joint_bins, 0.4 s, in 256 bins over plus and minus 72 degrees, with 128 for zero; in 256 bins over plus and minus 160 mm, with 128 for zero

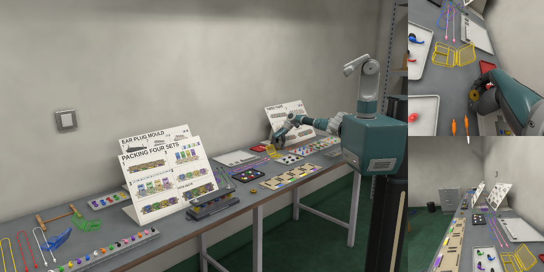R joints 127 119 -111 59 103 -75 -66, 213 -727 15, 1 0 -100, 99 10 1, 24, tips 15 26 124, 23 65 125, 6 65 125, -10 40 66, -22 39 60. Torso joints 604. Base. Camera 723 1182 668, -1 -96 -27, -100 2 -5

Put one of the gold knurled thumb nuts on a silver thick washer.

127 128 131 129 128 127 129 20 129 131 127 128 124 128 128 125 127 128 128 124 129 128 125 128 128 128 128
